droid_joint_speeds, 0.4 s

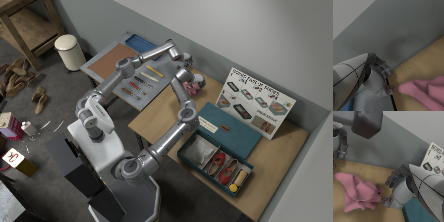R joints 93 15 -89 66 60 -72 99, 795 98 105, 3 10 -99, 95 -31 0, 38, tips 14 24 134, 25 78 135, 7 78 135, -11 78 132. L joints 73 40 -50 45 -126 63 -150, 870 277 87, 0 0 -100, -98 -21 0, 32, tips 15 -27 134, 25 -75 135, 6 -74 135, -12 -75 131. Torso joints 630. Base. Camera -7 -678 1493, 31 45 -84, 78 -63 -4

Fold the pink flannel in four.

[-0.04, -0.03, -0.01, -0.01, -0.03, -0.03, 0.10, 0.64, 0.000, 0.000, 0.000, 0.000, 0.000, 0.000, 0.000, 0.000, 0.000, 0.000, 0.000, 0.000, -0.05, 0.00, -0.01, 0.01, 0.00, -0.05, -0.01, 0.69, 0.000, 0.000, 0.000, 0.000, 0.000, 0.000, 0.000, 0.000, 0.000, 0.000, 0.000, 0.000, -0.001, 0.000, 0.000, 0.000]
